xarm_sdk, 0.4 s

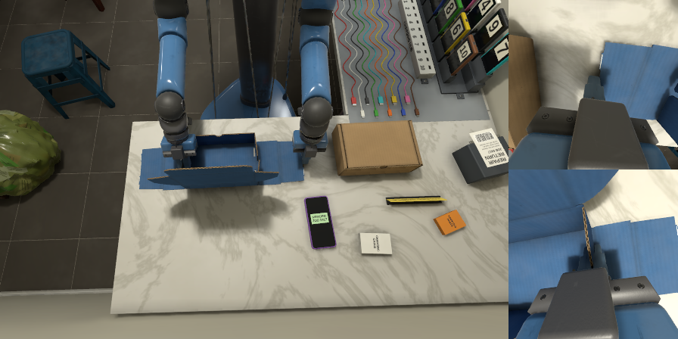R 528 -89 21, 53 14 -83, 27 -96 0, 7. L 406 275 15, 19 6 -98, 22 -98 -2, 0. Base. Camera 741 185 857, -30 -7 -95, -21 98 -1
right.set_servo_cartesian([528.4, -89.1, 20.6, 179.8, -33.4, 15.6])
right.set_gripper_position(62)
left.set_servo_cartesian([405.8, 274.8, 14.6, -178.9, -11.4, 12.2])
left.set_gripper_position(0)
base.move(0.0, 0.0, 0.0)

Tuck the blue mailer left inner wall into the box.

right.set_servo_cartesian([529.5, -88.4, 9.5, 180.2, -33.4, 15.4])
right.set_gripper_position(44)
left.set_servo_cartesian([407.9, 268.5, 18.3, -195.9, -16.4, 22.5])
left.set_gripper_position(25)
base.move(0.1, -0.1, 0.0)
